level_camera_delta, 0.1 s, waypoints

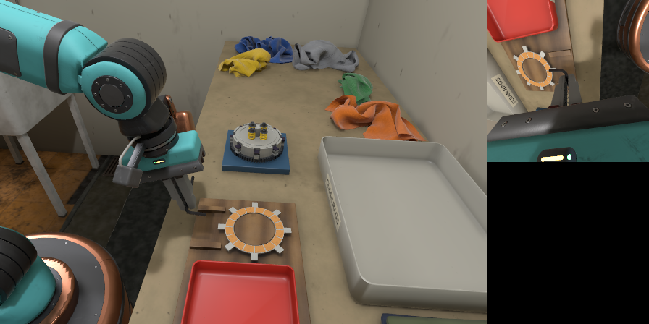R -83 373 372, 27 96 0, -96 27 -2, 4. Camera 460, 2 61 79, 100 -4 0

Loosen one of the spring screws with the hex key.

R500470560500497503496
